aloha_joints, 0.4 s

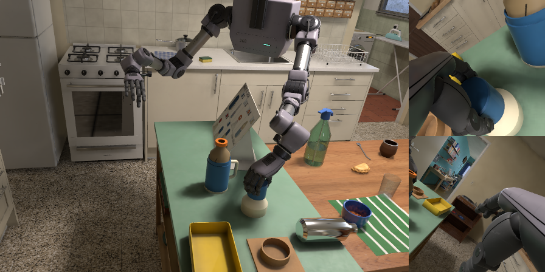R joints 21 29 96 77 -60 -44, 619 -281 1080, 41 40 -82, 58 58 57, 96, tips 15 -13 123, 26 104 125, 5 106 125, -16 107 122, -40 103 103. L joints 46 8 46 33 -67 -50, 681 278 922, 0 0 -100, -77 64 0, 58, tips 15 -11 124, 24 -83 126, 5 -84 126, -13 -77 122, -34 -78 110. Torso joints 556. Base. Camera 1598 484 1582, -80 -38 -46, -46 88 8
[0.804, 0.134, 0.807, 0.572, -1.172, -0.879, 0.61, 0.015, -0.011, 0.124, 0.024, -0.083, 0.126, 0.005, -0.084, 0.126, -0.013, -0.077, 0.122, -0.034, -0.078, 0.110, 0.371, 0.504, 1.671, 1.344, -1.046, -0.765, 1.00, 0.015, -0.013, 0.123, 0.026, 0.104, 0.125, 0.005, 0.106, 0.125, -0.016, 0.107, 0.122, -0.040, 0.103, 0.103, 0.556, 0.000, 0.000, 0.000]

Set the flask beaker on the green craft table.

[0.804, 0.133, 0.807, 0.572, -1.172, -0.879, 0.63, 0.015, -0.009, 0.124, 0.024, -0.084, 0.126, 0.005, -0.085, 0.126, -0.013, -0.078, 0.122, -0.034, -0.079, 0.110, 0.371, 0.504, 1.671, 1.344, -1.046, -0.764, 1.00, 0.015, -0.013, 0.123, 0.026, 0.106, 0.125, 0.005, 0.106, 0.125, -0.016, 0.106, 0.121, -0.039, 0.102, 0.103, 0.556, 0.000, 0.000, 0.000]
